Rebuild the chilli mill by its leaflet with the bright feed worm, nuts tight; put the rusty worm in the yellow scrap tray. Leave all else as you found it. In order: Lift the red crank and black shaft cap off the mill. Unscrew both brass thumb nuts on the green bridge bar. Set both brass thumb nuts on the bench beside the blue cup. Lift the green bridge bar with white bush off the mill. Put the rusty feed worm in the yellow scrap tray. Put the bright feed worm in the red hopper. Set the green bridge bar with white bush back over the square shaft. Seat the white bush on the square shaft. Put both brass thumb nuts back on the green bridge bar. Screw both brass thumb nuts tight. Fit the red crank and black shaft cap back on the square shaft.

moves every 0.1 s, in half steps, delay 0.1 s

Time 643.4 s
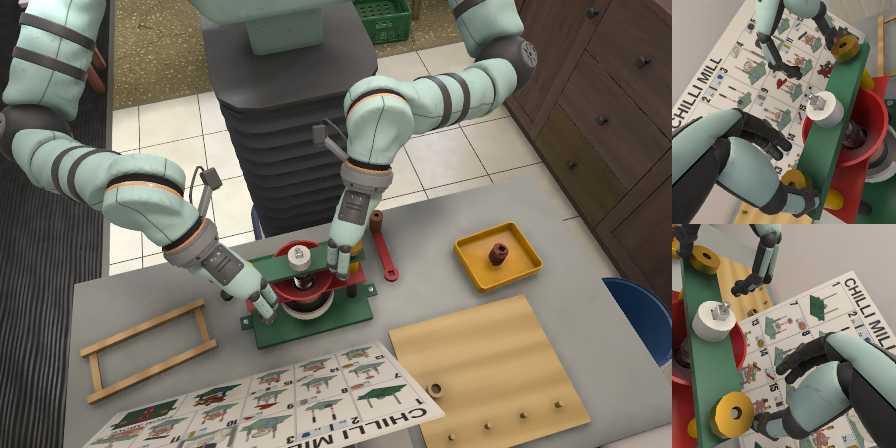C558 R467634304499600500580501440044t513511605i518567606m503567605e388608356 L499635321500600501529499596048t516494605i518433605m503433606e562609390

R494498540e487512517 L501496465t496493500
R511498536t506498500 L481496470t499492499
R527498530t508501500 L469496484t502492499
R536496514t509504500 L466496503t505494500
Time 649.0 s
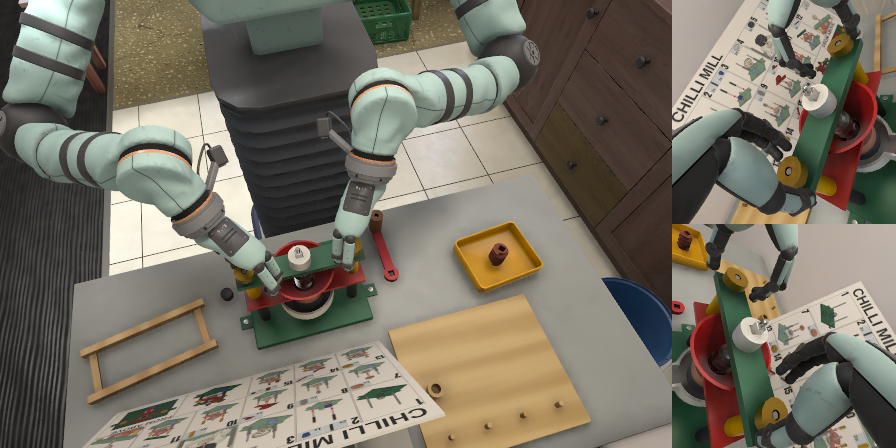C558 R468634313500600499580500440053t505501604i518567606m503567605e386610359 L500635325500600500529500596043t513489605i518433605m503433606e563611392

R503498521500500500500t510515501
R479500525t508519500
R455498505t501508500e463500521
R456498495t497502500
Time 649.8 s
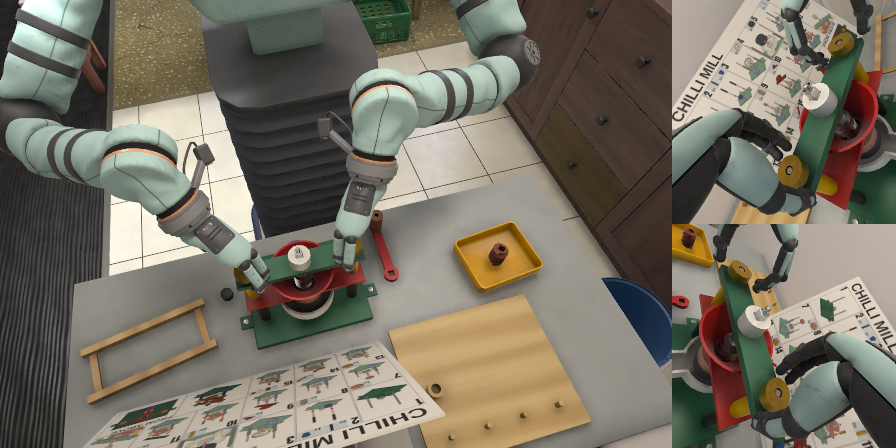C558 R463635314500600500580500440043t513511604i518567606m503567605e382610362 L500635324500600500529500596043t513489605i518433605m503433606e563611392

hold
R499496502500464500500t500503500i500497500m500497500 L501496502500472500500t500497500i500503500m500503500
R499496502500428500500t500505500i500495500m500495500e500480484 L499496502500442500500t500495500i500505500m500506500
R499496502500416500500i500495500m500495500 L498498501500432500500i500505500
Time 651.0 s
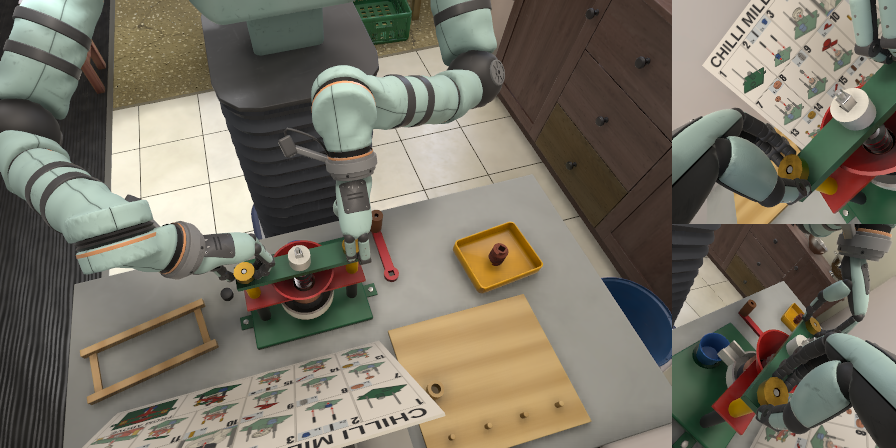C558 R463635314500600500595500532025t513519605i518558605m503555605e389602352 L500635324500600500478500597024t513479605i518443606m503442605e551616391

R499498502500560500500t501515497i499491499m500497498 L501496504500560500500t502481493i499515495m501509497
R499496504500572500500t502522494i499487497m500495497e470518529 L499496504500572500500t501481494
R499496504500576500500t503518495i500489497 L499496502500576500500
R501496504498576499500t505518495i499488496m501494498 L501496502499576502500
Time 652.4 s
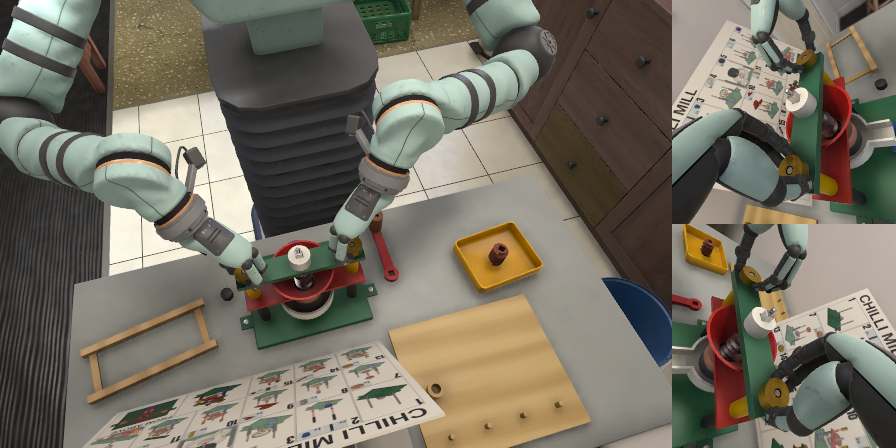C558 R463635314501600500586499449021t506522603i519556605m503555605e380608361 L500635324500600500559500581022t518479604i517444605m504444605e568607391

Rt501498500i500502500m500502500 Lt499502500i500498500m500497500
Rt502495501i500506500m500507500 Lt499506500i500495500m500493500
Rt504495501i499506500 Lt497506500i500494500m500493500
R500494500t504496501m501505500 L499494502t496505500
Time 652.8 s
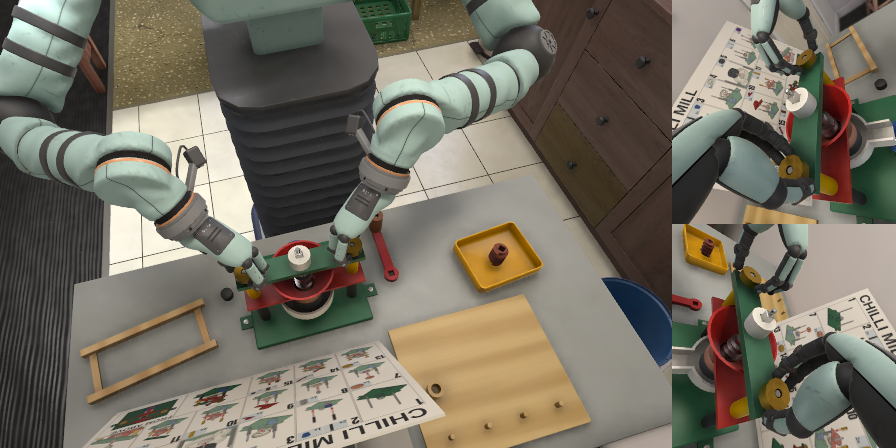C558 R463635314500600500586500449030t507518604i519560605m503560605e381608361 L500635324500600500559500581031t517483605i517440605m503439605e568607391

R501480502t504498500 L499480502i500497500
R497466505 L499464502
R482462514500504500500t502500500 L487452501500498500500t499500500
R463470523500508500500 L469448500500494500500t499500500
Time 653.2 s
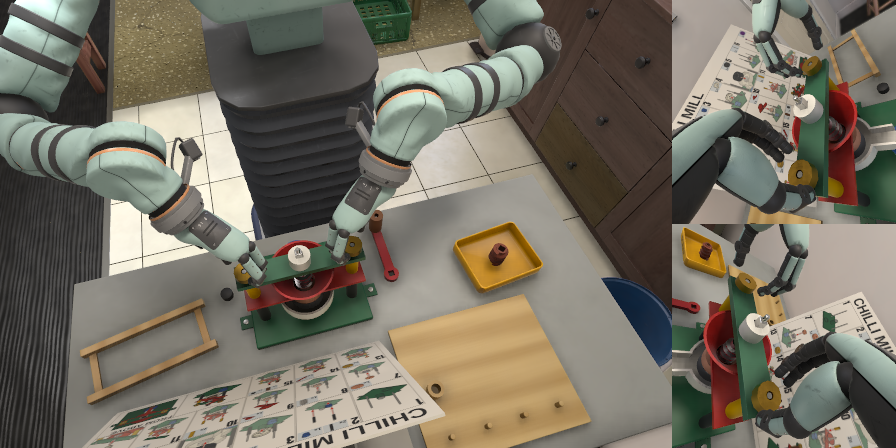C558 R462630314500600500586500448036t511515604i518564605m504563605e380606360 L500630324500600500559500581038t514486605i517436605m503436605e568605390

R441492534500510500500 L445464498500490500500
R427518543500514500500 L426482497498486499500
R434548538500516500500 L433492497498488499500
R453570529499518502500e474536566 L455494498500492500500
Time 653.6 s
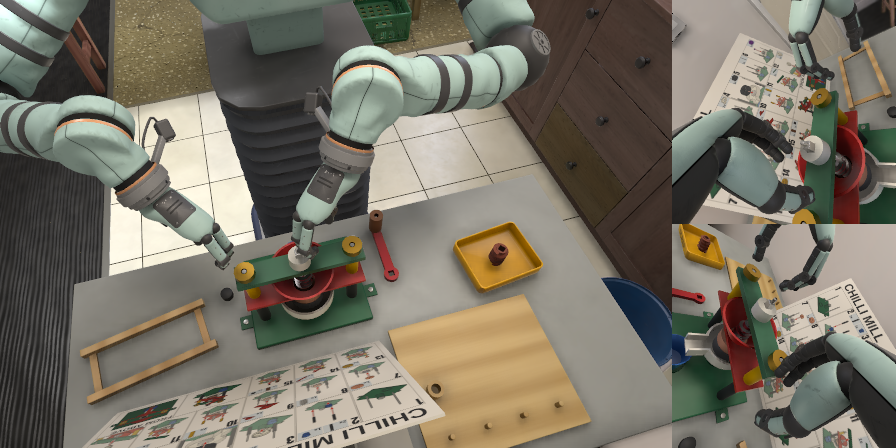C558 R449631322501600499580499441036t512515604i518564605m504563605e368603367 L487624323500600500552500585038t513486605i517436605m503436605e561601383

R477584517499516502500e500550556 L481496501
R494592507502514501500e514552547
R501594502500514500500 L504498501
R501592504499514502500
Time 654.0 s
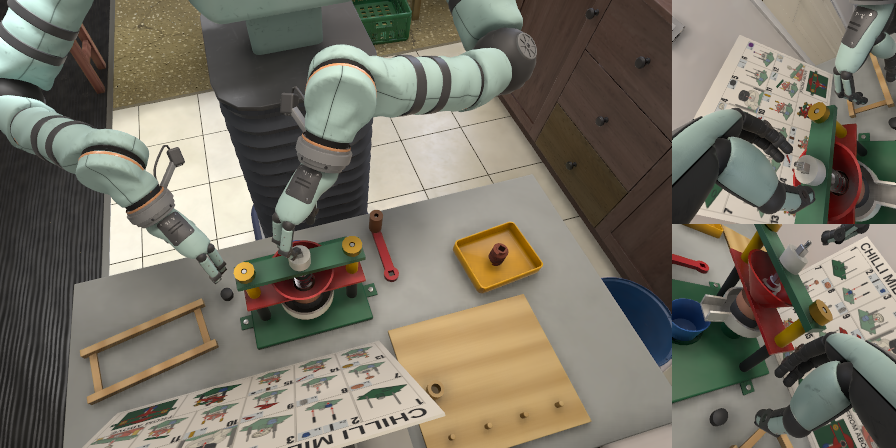C558 R444651324500600500573500432036t512515604i518564605m504563605e366613380 L483624323500600500550500587038t513486605i517436605m503436605e556600380

R499590504499514502500
R498582501498512499500
R499562504498510499500
R501540504499506502500
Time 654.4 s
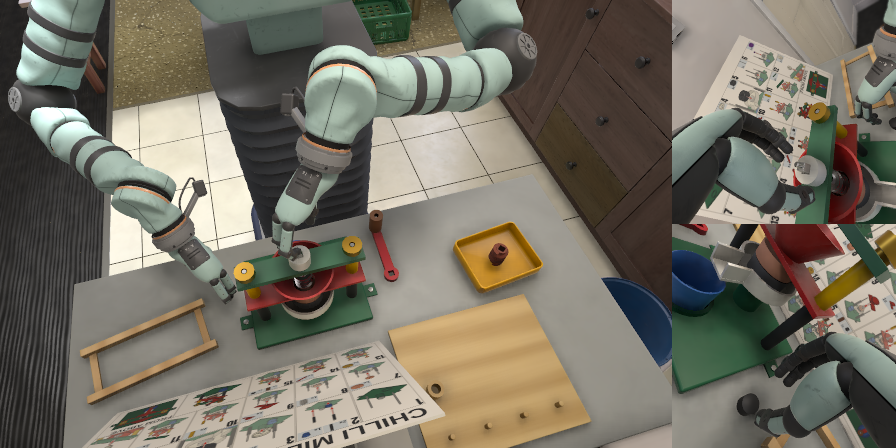C558 R443670325500600500566500425036t512515604i518564605m504563605e371621388 L483624323500600500550500587038t513486605i517436605m503436605e556600380

R501518502
hold
hold
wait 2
L501510502
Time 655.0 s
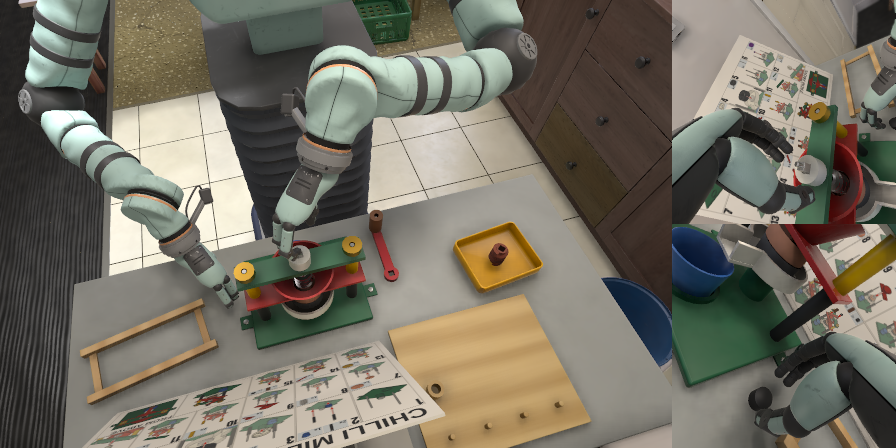C558 R443674325500600500565500424036t512515604i518564605m504563605e373624390 L483624323500600500550500587038t513486605i517436605m503436605e556600380

L501522502
L501526502498500499500
L502522501
L501518502
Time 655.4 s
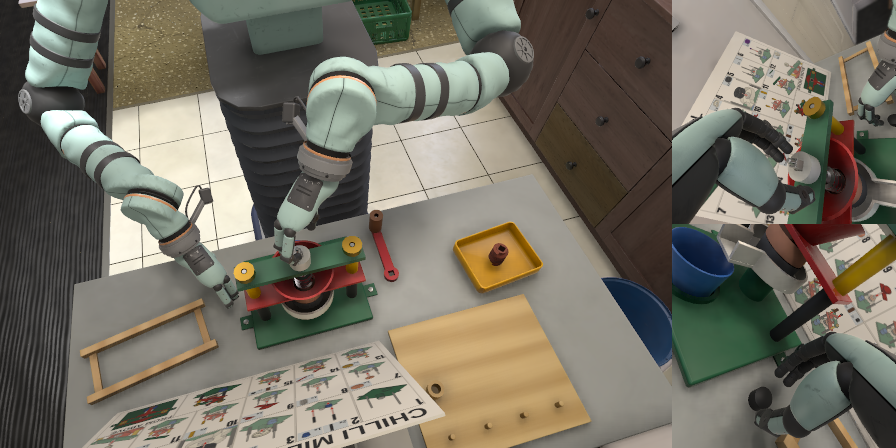C558 R443674325500600500565500424036t512515604i518564605m504563605e373624390 L483628323500600500550500587038t513486605i517436605m503436605e555603382

L501512502
L501510502
L501514502i501499500
hold
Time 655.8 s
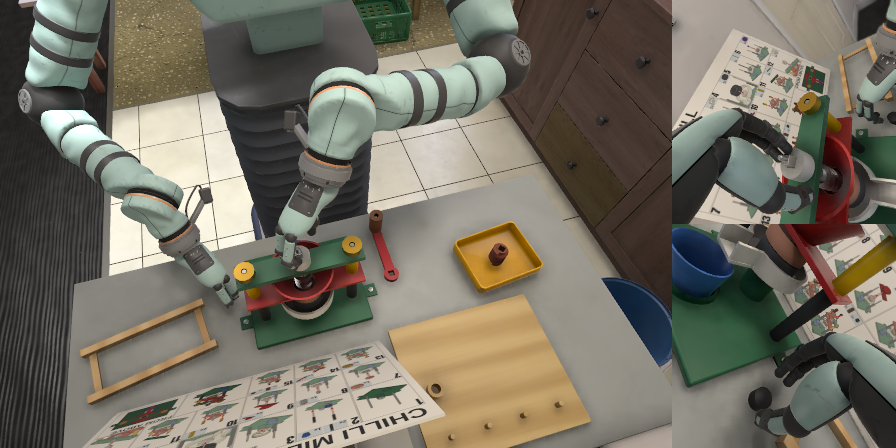C558 R443674325500600500565500424036t512515604i518564605m504563605e373624390 L483631323500600499550501587038t513486605i517435605m503435605e555604383

hold
L503490503t500497500i501502501m500502501
L503472505i500501501m500500501
L508454510500502500500t500491499i500505500m500502500
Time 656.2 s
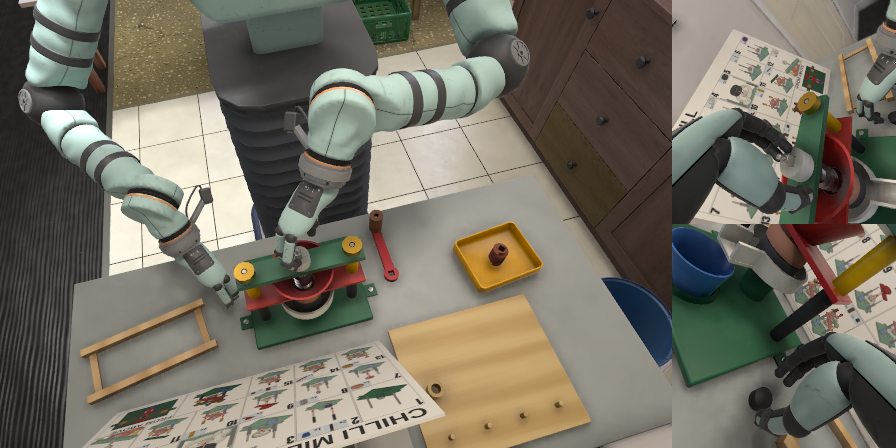C558 R443674325500600500565500424036t512515604i518564605m504563605e373624390 L483631322500600499550501587038t513486605i518435605m503435605e555604383

L520450520498508501500t501485497i499510498m500505499
L545472541498516499500t500499500i500503500m500502500
L567500561500526500500t499505501i500498500m500501500
L577514568502530501500
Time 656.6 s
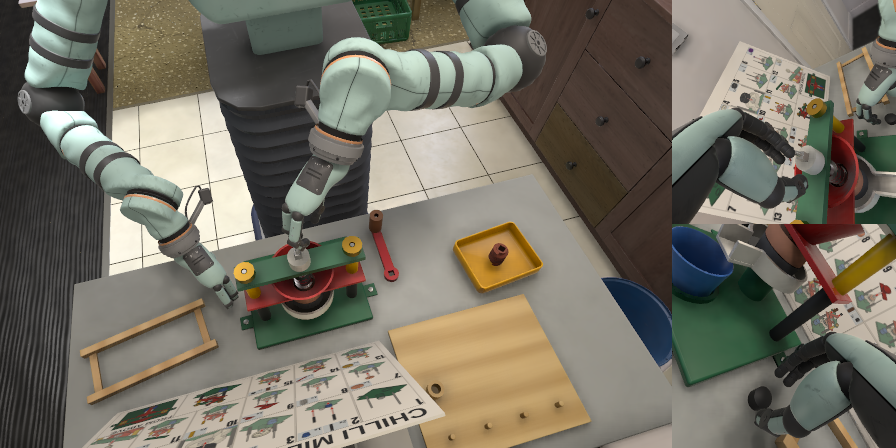C558 R443674325500600500565500424036t512515604i518564605m504563605e373624390 L488623327500600498555502583022t514475603i517443605m503439605e562601384

L581520569502530499500e576514572
L578532566502532499500
L569544562502534499500t500501500
L555564550502536499500
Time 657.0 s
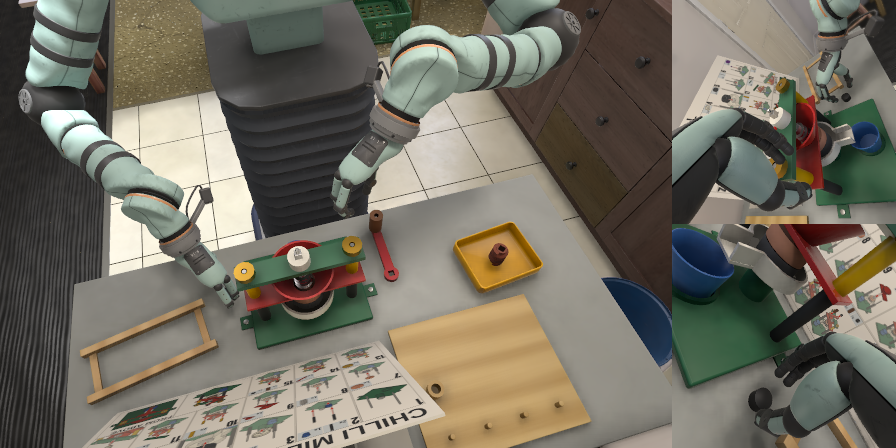C558 R444674325500600500565500424036t512515604i518564605m504563605e373624390 L504628341500600498573502569031t513482605i518439605m503438605e578604399

L540584535501536498500
L523596521501534498500e495538542
L511600511502532501500e481540526
L509598506502530499500e477536517
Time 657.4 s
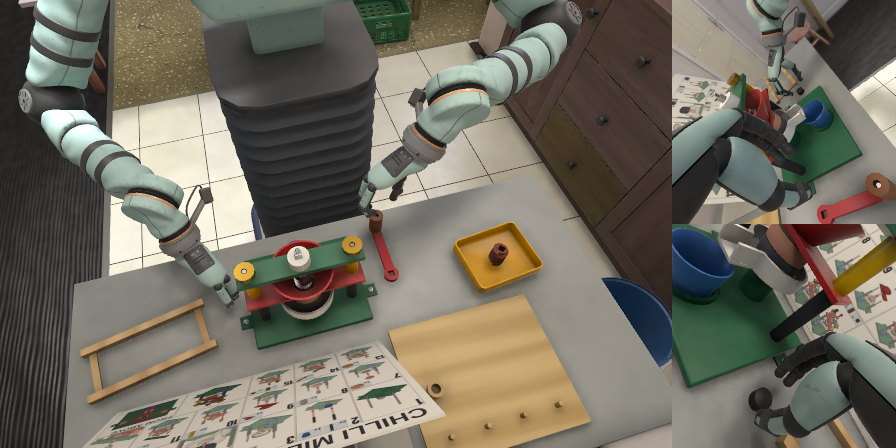C558 R444674325499600500565500424036t512515604i518564605m504563605e373624390 L514645349500600499588501547032t512483605i518438605m503438605e583610412

L508590508501526498500
L504568507498520499500
L503544505498514499500
L501520502
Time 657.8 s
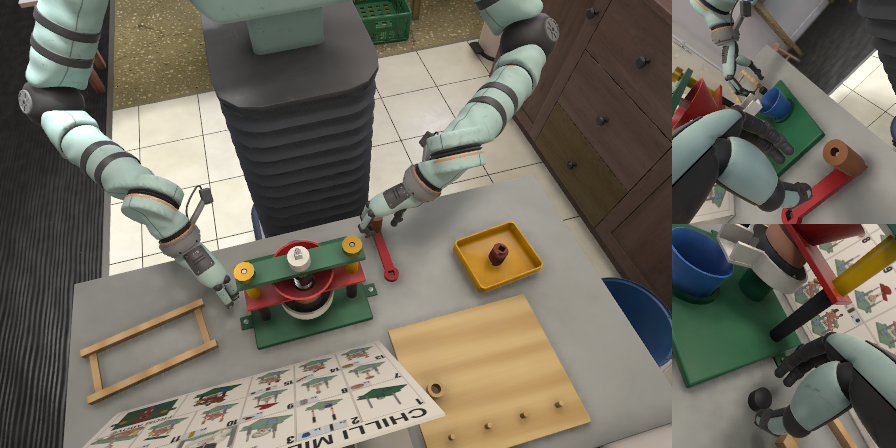C558 R444674325499600500565500424036t512515604i518564605m504563605e373624390 L515665350500600500596501529032t512483605i518438605m503438605e578617415

L501504502501502498500
hold
hold
hold
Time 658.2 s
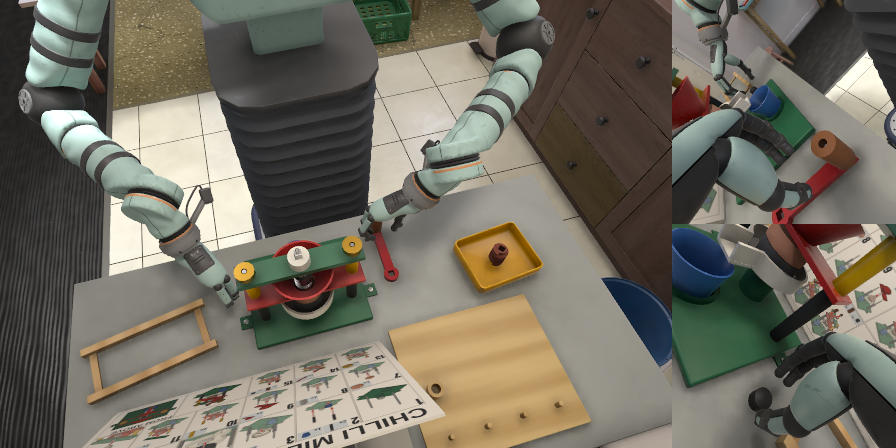C558 R443674325499600500565500424036t512515604i518564605m504563605e373624390 L515668350500600500597500526032t513483605i518438605m503438605e577617415

hold
R502508501t501502500i500499500m500499500 L500510500t500498500
R502520501499502498500t501507499i500496499m500498499 L500522500500502500500t501492499i500504500m500502500
R500524500t500502500i500499500m500499500 L499526502t500498500i500501500m500501500
R499520502500500500500t500507499i500495500m500497500 L499528502t501492498i500505499m500503499
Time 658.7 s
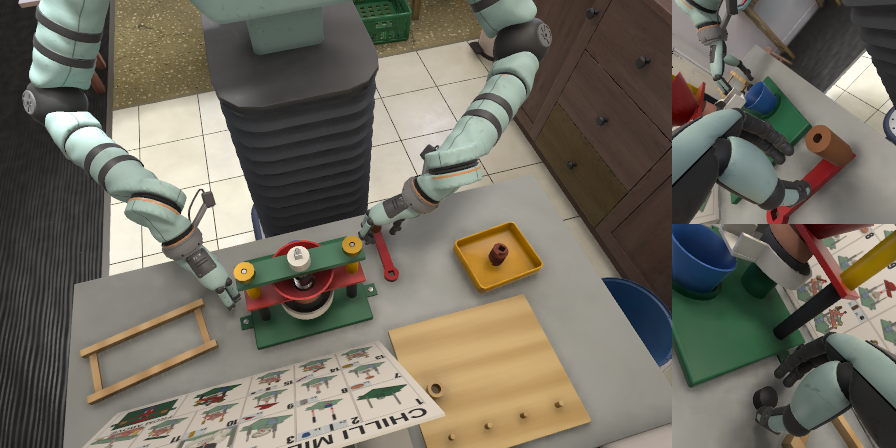C558 R444677324500600500564499423031t513519604i518561605m504562605e374625391 L515671350500600500597500525027t513479604i518440605m503439605e576618415

R499512502t500499501i500500501m500499501 L499528502t500502500i500500501m500501500
Rt500504500i500498500m500499500 L499528502i500499500
Rt500497500i500501500 L499526502
R499496502t500497500 L499520502
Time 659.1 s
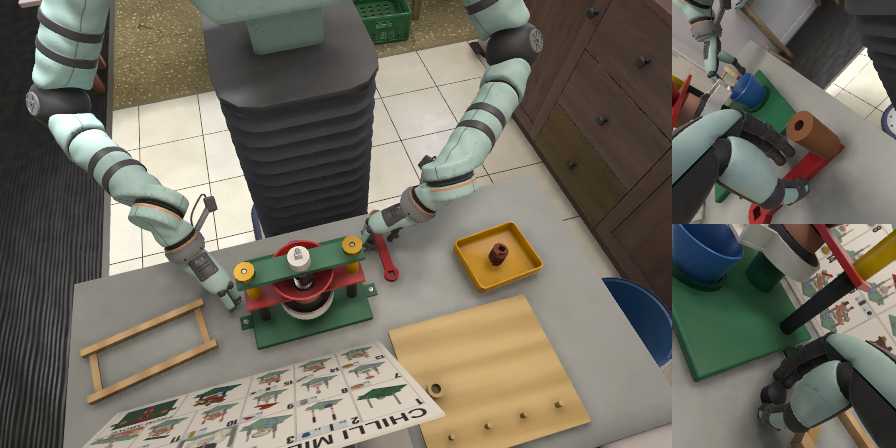C558 R444680324500600500564500423027t513521604i518560605m504561605e375625391 L515678350500600500597500525026t513479604i518441605m504441605e574621415

L499510502
hold
Lt500501500
hold
Rt500503500i500498500m500498500 Lt500498500i500501500m500502500
Rt500505500i500495500m500495500 Lt500496500i500503500m500505500
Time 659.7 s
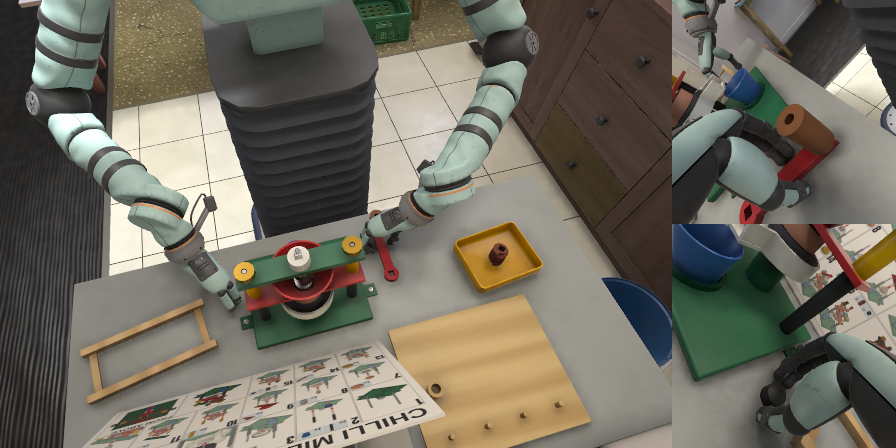C558 R444680325500600500564500423030t513518604i518561605m504561605e375625391 L515680350500600500597500525027t513480604i518440605m504441605e572622416

hold
Rt500504500i500495500m500495500 Lt500496500i500504500m500505500
Rt500504500i500495500m500495500 Lt500497500i500503500m500505500
Rt500504500i500495500m500495500 Lt500497500i500504500m500505500
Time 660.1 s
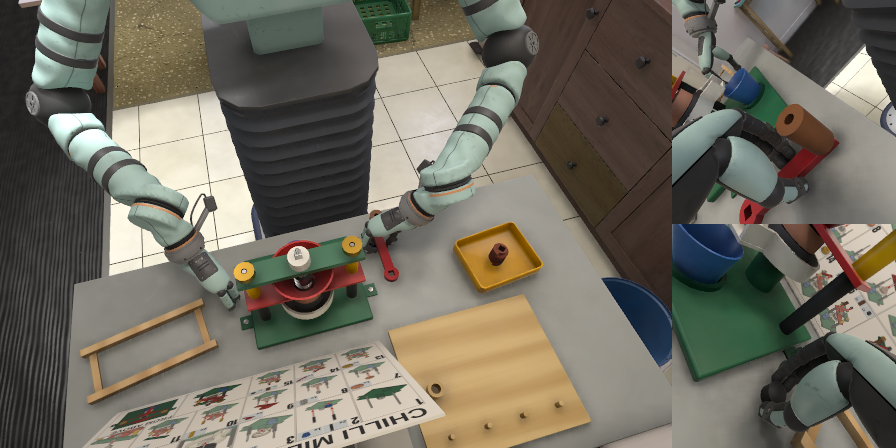C558 R444680325500600500564500423020t513523604i518555605m504555605e375625391 L515680350500600500597500525019t513477604i518444605m504446605e572622416

Rt500499500i499500500m500495500 Lt500496500i500504500m500505500
Rt500503499i500498499m500499499 Lt500501500i500504500m500499500
Rt501510497i500494498m500499499 Li500504500
Rt501517495i500490497m500497498 Li500502501
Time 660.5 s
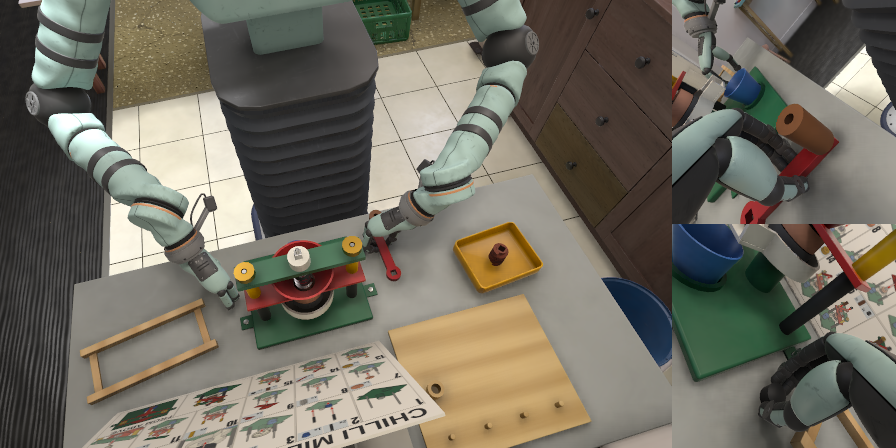C558 R444680325500600500564500423017t513523604i518553605m504552605e375625391 L515680350500600500597500525016t513477605i518448605m503448605e572622416

Lt500492498i500502499m500504499
Rt501514496i499490497m500495498 Lt501484496i500506497m500506498
R499494502 L501496502t501480494i500509496m500507498
R499480502t501510497i499492497m500496498 L501478502t501483495
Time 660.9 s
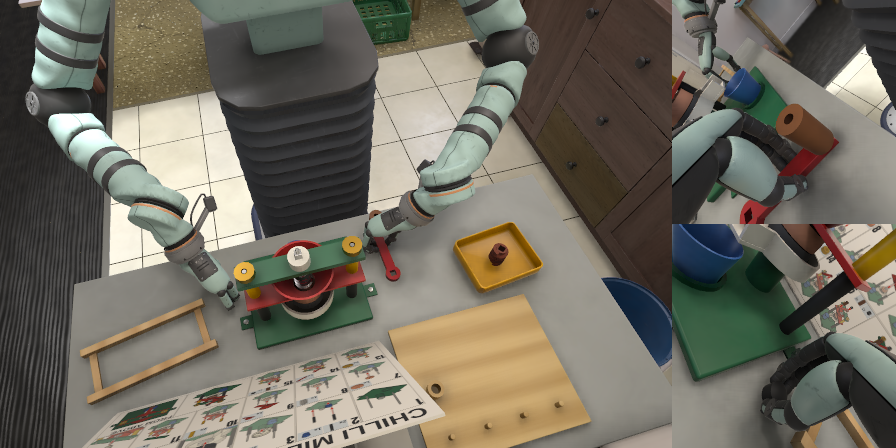C558 R444680325500600500564500423014t513525604i518552605m503552605e375625391 L515680350500600500597500525013t513475604i518449605m503449605e572622416

R501462502i499493498m500496499 L500458500i499510496m500507497
R501444502500496500500 L498438499
R499432502500490500500 L498420501
R502418501500480500500 L496404501499500502500
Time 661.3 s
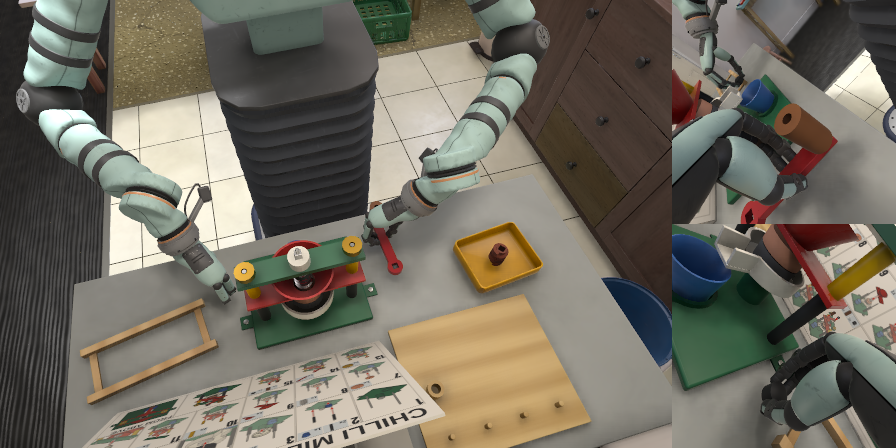C558 R444671325500600500566500425015t513525604i518552605m503552605e373623390 L515670350500600500597500525013t513474604i517449605m503449605e576619415

R502406501500470500500t502513496i500491497 L494394498
R500400500500466500500t502514496i500490497m501495498e470442451 L492390498e524458473
R500400500500464500500t502516495i499489496 L492390500
R502400501502464501500 L488392499
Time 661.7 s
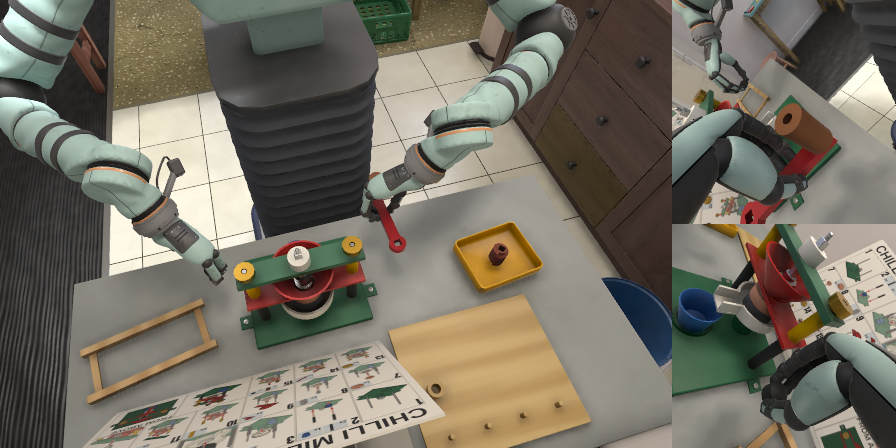C558 R444651324500600499581500441014t513525604i518552605m504552605e366613381 L514648350500600499597500525013t513474604i517449605m503449605e582610410

R504400499502464501500 L481394495
R510408494501464498500m500494497 L458410485
R520418489501464498500 L434430474
R531432477500464500500e534472443 L416458467
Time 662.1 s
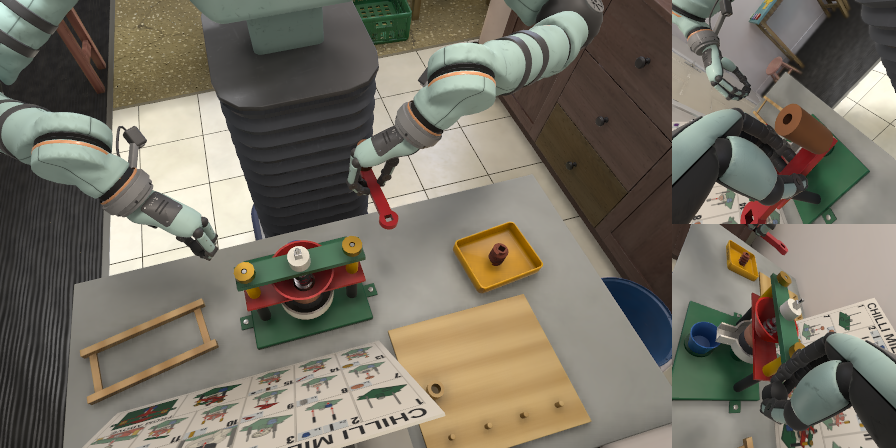C558 R446631323500600499594500465014t513525604i517552605m504552605e362599371 L507627347500600499597500525013t513474604i517449604m503449605e584599400

R544446468500466500500t501513496i500491497m500496498e552486437 L404484462e425502433
R556460461502466501500t500512497i500492498m500497499e567492435 L403496462e417508439
R561472458500468500500t501513496i500491497m500496498 L408498465
R550482468498476499500t501515495i499490496 L430500475498498501500
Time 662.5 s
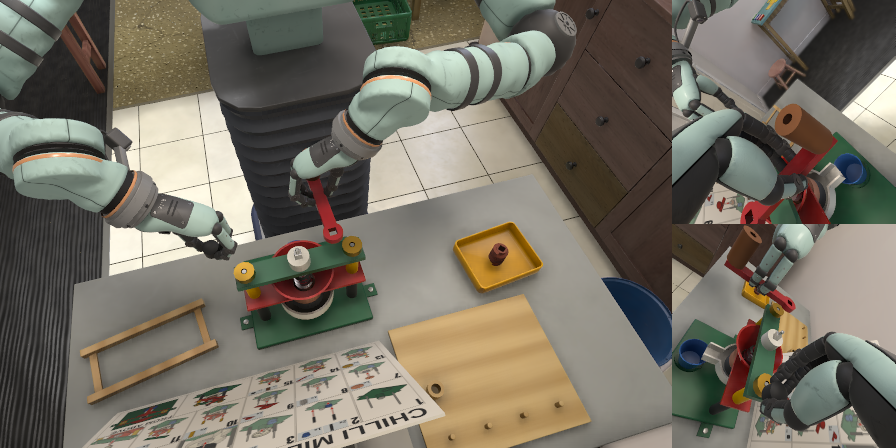C558 R456621315500600500600500491014t513525604i518552605m503552605e372594357 L486624338500600500597500525013t513474604i517449605m503449605e569597385

R534488480498486499500t501516495i499489496m501495498 L454500486
R519492492500494500500 L476498496
hold
R501496502498500499500t501511497i500493498m500497499
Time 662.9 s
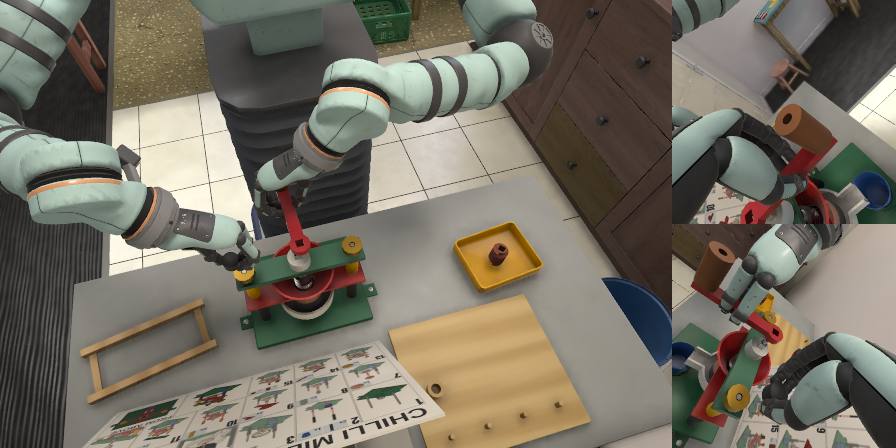C558 R462619311500600500600500500014t513525604i518552605m504552605e382593350 L477624335500600500597500526013t513474604i517449605m503449605e559596379

hold
hold
hold
hold
L503496503
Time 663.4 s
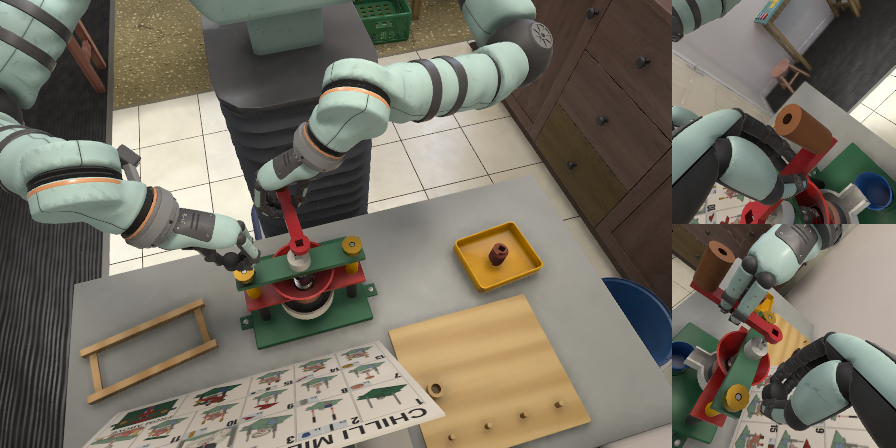C558 R462619311500600500600500500014t513525604i518552605m504552605e382593350 L477624335500600499597500526013t513474604i517449605m503449605e559596379

hold
hold
hold
L499506502500504500500
L497514503501508498500
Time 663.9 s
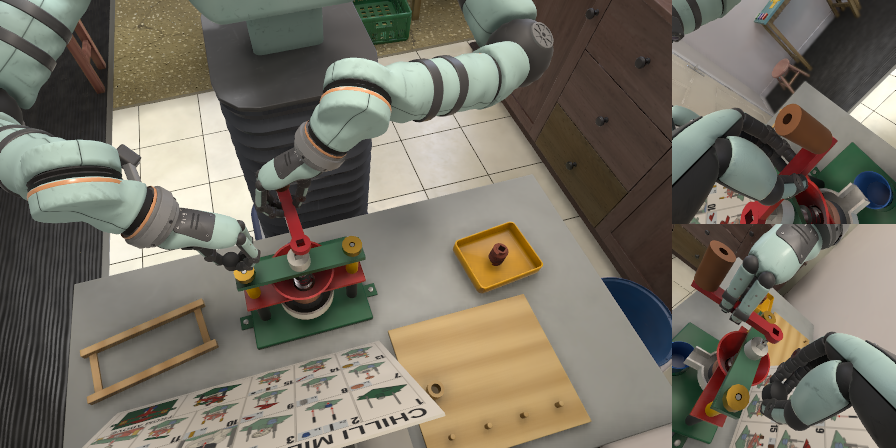C558 R462619311500600500600500500014t513525604i518552605m504552605e382593350 L478624335500600499597500526013t513474604i517449605m503449605e559596379

L498516506501510498500
L498514506500508500500
L497508503500504500500
L499502502
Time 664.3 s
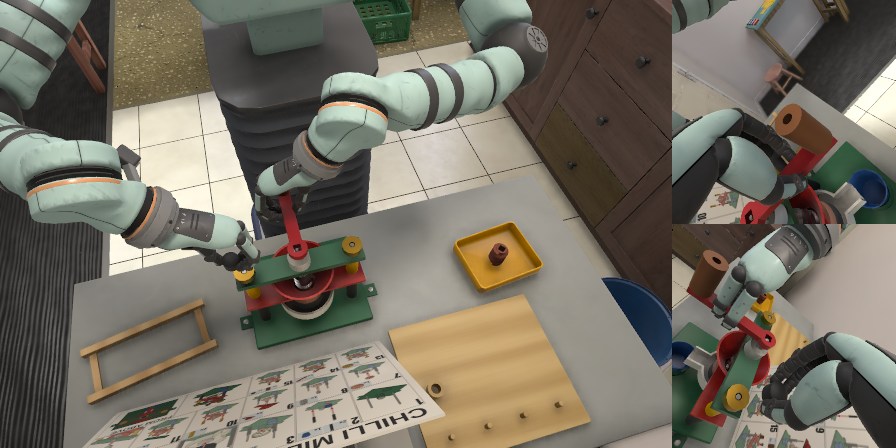C558 R462619311500600500600500500014t513525604i518552605m504552605e382593350 L477628335500600500598500520013t513474604i517449604m503449605e558598380

L504500501
L506500502
hold
L501500502t500484494i500509497m501507497
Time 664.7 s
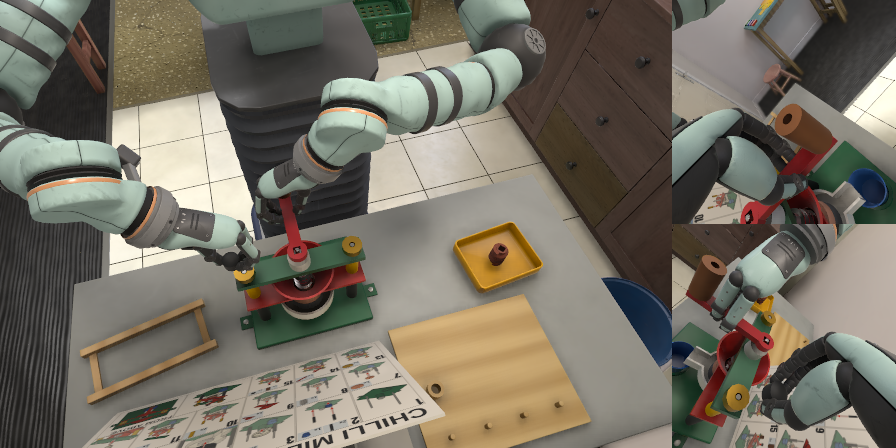C558 R462619311500600500600500500014t513525604i518552605m504552605e382593350 L477629335501600500598499519013t513474604i517449604m503449605e558598380

L499500502
hold
hold
hold
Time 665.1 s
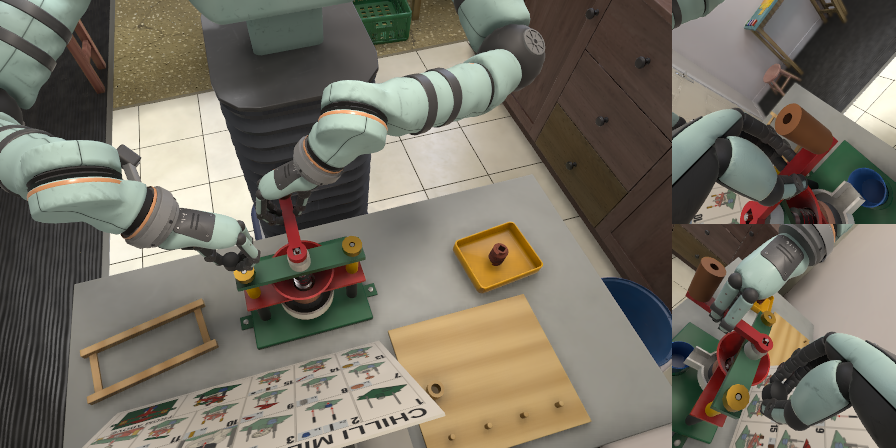C558 R462619311500600500600500500014t513525604i518552605m504552605e382593350 L477629335501600500598499519013t513474604i518449605m503449605e558599380

R513500507 L501500502
R527504513 L501504502499498502500
R546506522500502500500
R561510528
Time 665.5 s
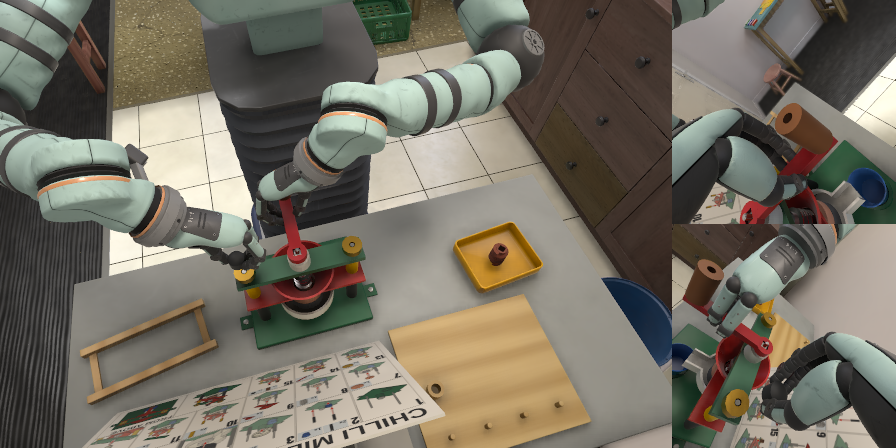C558 R464620312500600500600500500014t513525604i518552605m504552605e383594350 L477630335500600500598500520013t513474604i518449605m503449605e558599380

R564512531 L501498504
R561510528500502500500
R548506523
R531504516
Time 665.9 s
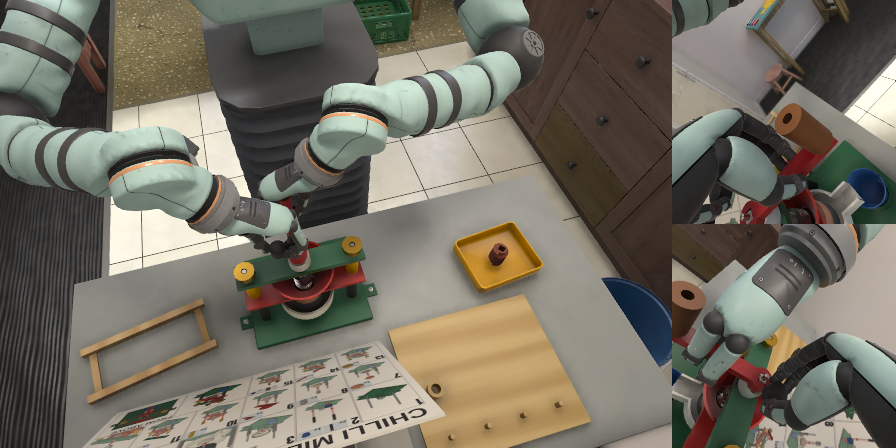C558 R478623318500600500600500499014t513525604i518552605m504552605e391596347 L477630335500600500598500520013t513474604i518449605m503449605e558600380

R514500508
hold
R499498502501500498500
hold
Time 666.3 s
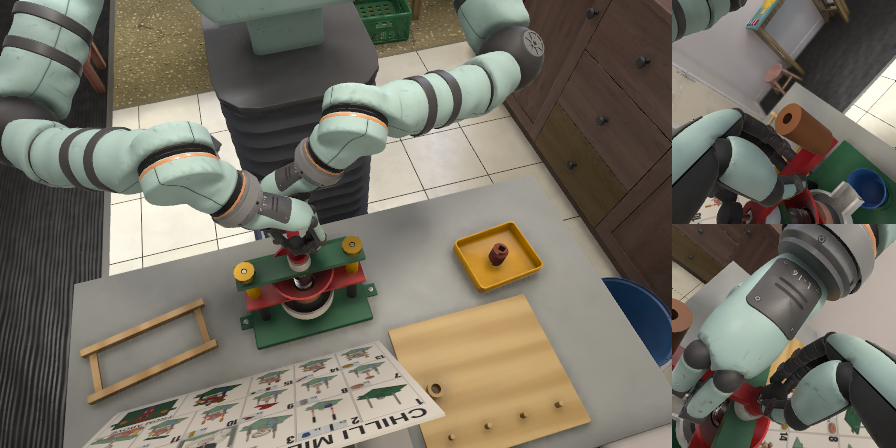C558 R482624319500600500600500498014t513525604i518552605m504552605e394597347 L477630335500600500598500520013t513474604i518449605m503449605e558600380

hold
R501502504
R499508504
R498506501499500502500t502511497i499492497m500496498
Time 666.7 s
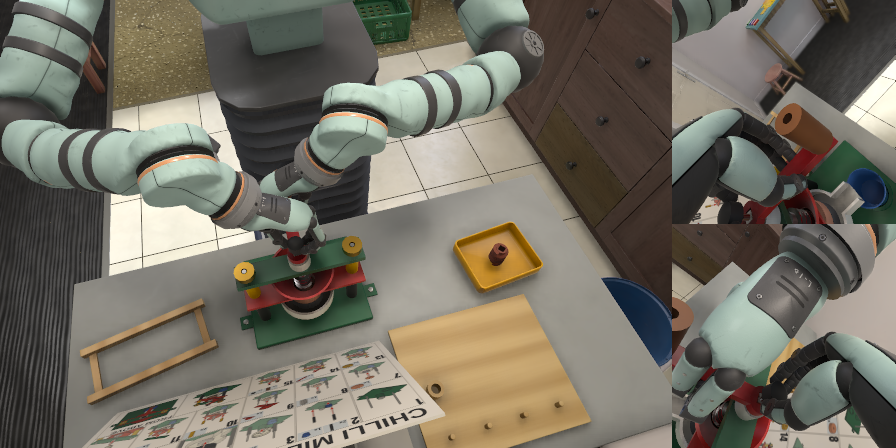C558 R482625319500600500600500498014t513525604i518552605m504552605e394598347 L477630335500600500598500520013t513474604i518449605m503449605e558600380

hold
R499498504
R500498508
R502498507
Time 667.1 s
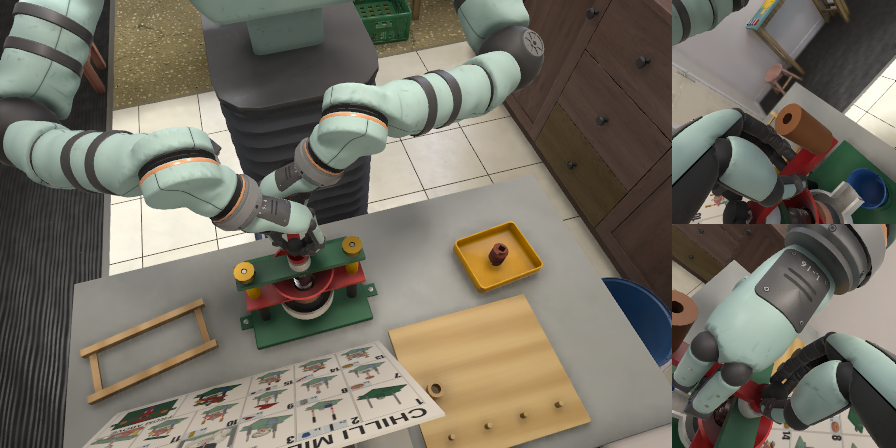C558 R481626320500600500600500498014t513525604i518552605m503552604e394598347 L477630335500600500598500520013t513474604i518449605m503449605e558600380

R506498502
R507498498
R503498495
R499498498
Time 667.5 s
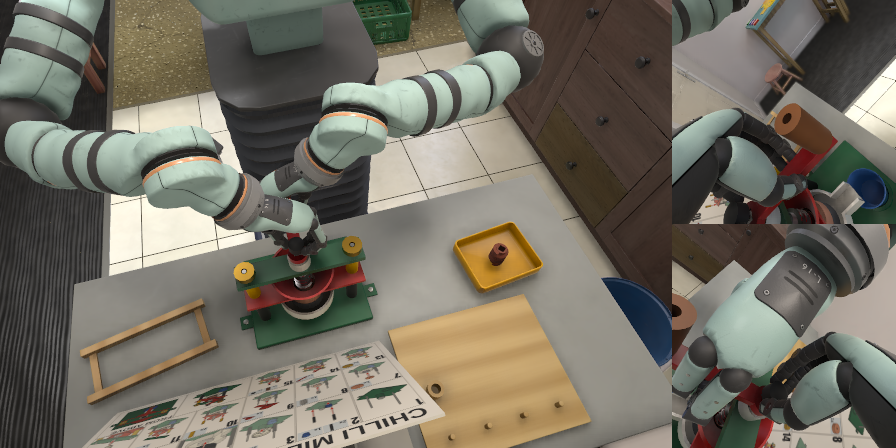C558 R482626320500600500600500498014t514525604i518552605m503552604e395598347 L477630335500600500598500520013t513474604i518449605m503449605e558600380

R496498501
R497500503
R500502506
Rt500513496i499491497
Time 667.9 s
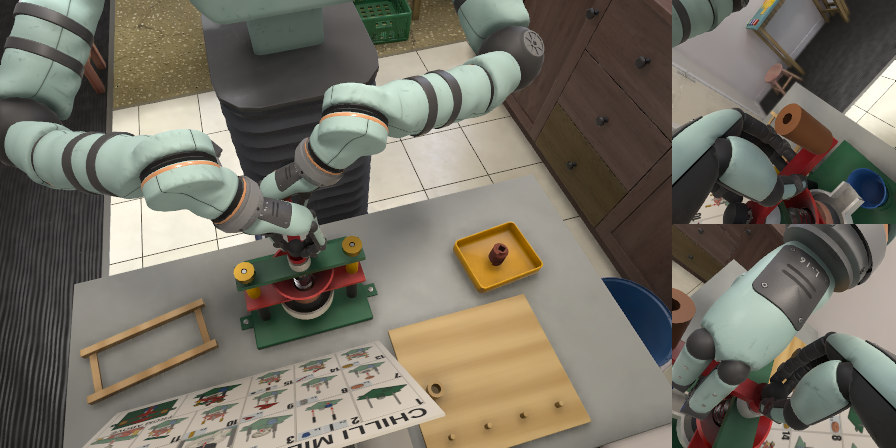C558 R482626319500600500600500498014t514525604i518552605m503552604e394598347 L477630335500600500598500520013t513474604i518449605m503449605e558600380

Rt500511497i499493498
Rm501497499
hold
Rt500508498i500494499m500498500
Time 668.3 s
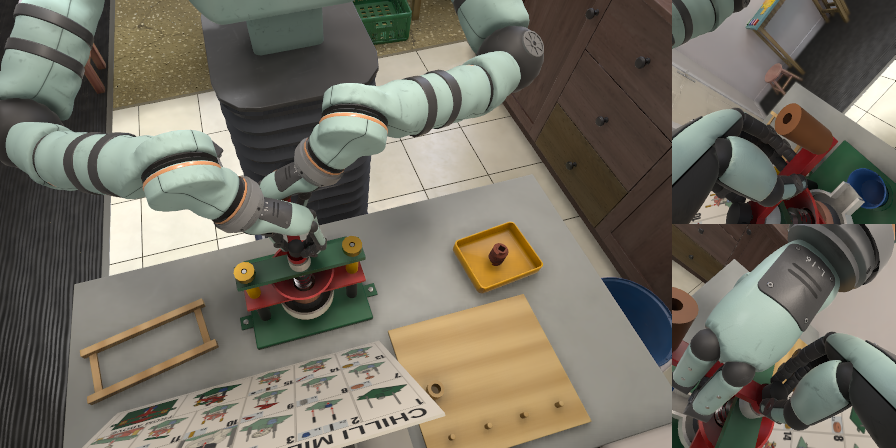C558 R482627319500600500600500498014t514525604i517552605m504552604e394598348 L477630335500600500598500520013t513474604i518449605m503449605e558600380

R499500504t500503499i500498499m500499499
R499504502t500499500i500501500m499500500
Rt500499500m500501500
Rt500498500i500502500m500502500
